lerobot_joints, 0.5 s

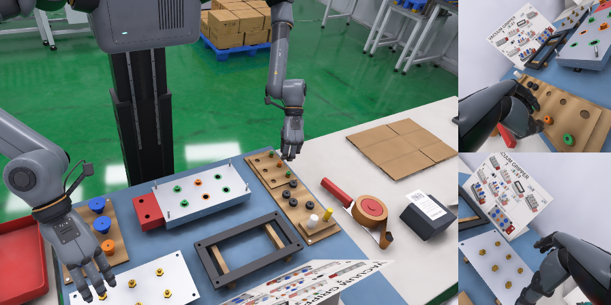R joints 35 78 -68 111 34 -32 55, 557 -285 193, 0 1 -100, 97 25 0, 96, tips 17 -13 122, 29 106 123, 6 107 125, -18 107 121. L joints -32 73 -25 114 23 -12 29, 343 374 83, 1 -1 -100, -92 38 -1, 22, tips 17 -27 124, 25 -66 124, 6 -66 125, -13 -40 67. Torso joints 858. Base. Camera 937 -230 821, -62 39 -68, 46 88 9
{"right_j1.pos": 34.8, "right_j2.pos": 78.4, "right_j3.pos": -68.4, "right_j4.pos": 110.6, "right_j5.pos": 34.4, "right_j6.pos": -31.9, "right_j7.pos": 55.2, "right_grip.pos": 100, "right_thumb_x.pos": 16.9, "right_thumb_y.pos": -12.7, "right_thumb_z.pos": 121.9, "right_index_x.pos": 29.1, "right_index_y.pos": 106.0, "right_index_z.pos": 123.5, "right_middle_x.pos": 5.6, "right_middle_y.pos": 107.1, "right_middle_z.pos": 124.6, "right_ring_x.pos": -18.0, "right_ring_y.pos": 106.9, "right_ring_z.pos": 121.0, "left_j1.pos": -32.2, "left_j2.pos": 73.3, "left_j3.pos": -25.5, "left_j4.pos": 113.8, "left_j5.pos": 23.1, "left_j6.pos": -11.8, "left_j7.pos": 28.8, "left_grip.pos": 23, "left_thumb_x.pos": 17.1, "left_thumb_y.pos": -27.4, "left_thumb_z.pos": 124.0, "left_index_x.pos": 25.2, "left_index_y.pos": -65.6, "left_index_z.pos": 124.4, "left_middle_x.pos": 5.6, "left_middle_y.pos": -66.0, "left_middle_z.pos": 124.7, "left_ring_x.pos": -13.1, "left_ring_y.pos": -40.2, "left_ring_z.pos": 66.7, "t1.pos": 858.2, "forward.pos": 0.0, "left.pos": 0.0, "turn_left.pos": 0.0}

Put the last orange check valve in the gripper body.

{"right_j1.pos": 34.8, "right_j2.pos": 78.4, "right_j3.pos": -68.4, "right_j4.pos": 110.6, "right_j5.pos": 34.4, "right_j6.pos": -31.9, "right_j7.pos": 55.2, "right_grip.pos": 100, "right_thumb_x.pos": 16.8, "right_thumb_y.pos": -12.7, "right_thumb_z.pos": 121.9, "right_index_x.pos": 29.1, "right_index_y.pos": 105.9, "right_index_z.pos": 123.5, "right_middle_x.pos": 5.6, "right_middle_y.pos": 107.0, "right_middle_z.pos": 124.6, "right_ring_x.pos": -18.0, "right_ring_y.pos": 106.8, "right_ring_z.pos": 121.1, "left_j1.pos": -30.0, "left_j2.pos": 71.8, "left_j3.pos": -27.7, "left_j4.pos": 111.2, "left_j5.pos": 23.0, "left_j6.pos": -11.2, "left_j7.pos": 27.7, "left_grip.pos": 23, "left_thumb_x.pos": 17.0, "left_thumb_y.pos": -27.3, "left_thumb_z.pos": 124.0, "left_index_x.pos": 24.9, "left_index_y.pos": -65.9, "left_index_z.pos": 124.3, "left_middle_x.pos": 5.6, "left_middle_y.pos": -66.3, "left_middle_z.pos": 124.3, "left_ring_x.pos": -13.2, "left_ring_y.pos": -40.4, "left_ring_z.pos": 66.3, "t1.pos": 858.2, "forward.pos": 0.0, "left.pos": 0.0, "turn_left.pos": 0.0}
